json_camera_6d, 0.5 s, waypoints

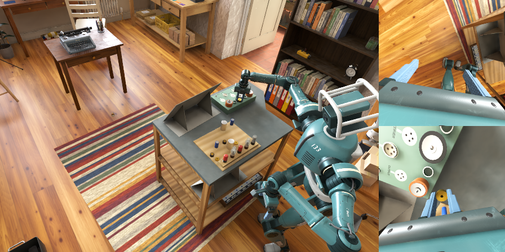R 375 -200 1856, -6 72 69, 97 20 -13, 25. L 353 374 1176, -5 71 70, 1 -70 71, 110. Base. Camera 1282, 5 -71 -70
{"right": {"position": [0.375, -0.200, 1.856], "rotation": [0.227, -0.665, 0.712, 0.972, 0.197, -0.125], "gripper": 0.025}, "left": {"position": [0.353, 0.374, 1.176], "rotation": [-0.999, -0.046, -0.025, 0.014, -0.701, 0.713], "gripper": 0.110}, "base": [0.000, 0.000, 0.000]}

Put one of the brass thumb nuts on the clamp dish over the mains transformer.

{"right": {"position": [0.400, -0.271, 1.914], "rotation": [-0.251, -0.691, 0.678, 0.966, -0.137, 0.218], "gripper": 0.021}, "left": {"position": [0.353, 0.374, 1.176], "rotation": [-0.999, -0.045, -0.025, 0.014, -0.700, 0.714], "gripper": 0.110}, "base": [0.000, 0.000, 0.000]}
